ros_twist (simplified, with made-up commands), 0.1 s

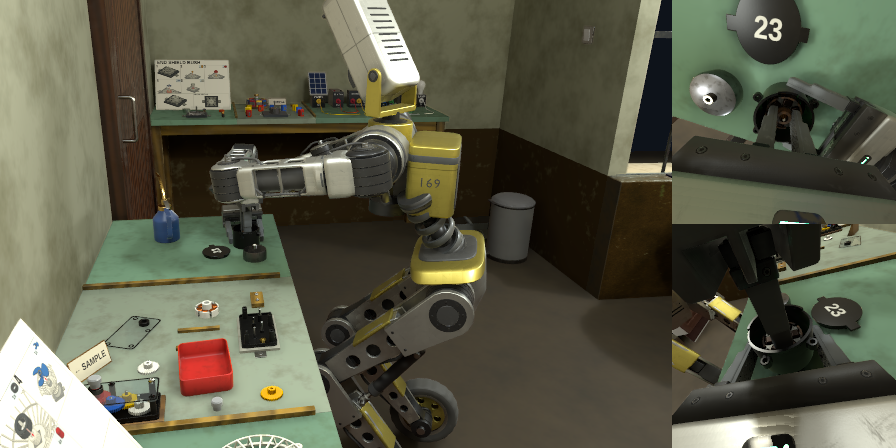R 428 -64 20, -44 83 -34, 88 47 0, 72. L 427 -61 43, 0 0 -100, 58 -81 0, 19. Base. Camera -141 1351 627, 20 -91 -35, -97 -23 2

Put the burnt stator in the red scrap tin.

right_twist: {linear: {x: 0.000, y: 0.000, z: 0.000}, angular: {x: 0.00, y: 0.00, z: 0.00}}
right_gripper: {position: 0.059}
left_twist: {linear: {x: 0.000, y: -0.001, z: 0.037}, angular: {x: 0.02, y: -0.01, z: 0.66}}
left_gripper: {position: 0.008}
cmd_vel: {linear: {x: 0.000, y: 0.000}, angular: {z: 0.00}}
